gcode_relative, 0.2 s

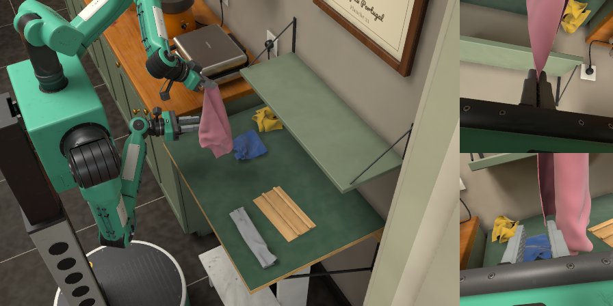R 472 55 229, 96 -24 -12, -24 -97 -1, 32. L 517 -12 436, 74 -1 -67, 0 100 0, 2. Base. Camera 25 -1251 1504, 28 63 -72, 89 -45 -5

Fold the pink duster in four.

T1 G91 G1 X14.0 Y-3.2 Z-0.7
T2 G91 G1 X0.0 Y-0.5 Z0.0 A0.0 B0.0 C0.0 S0.0
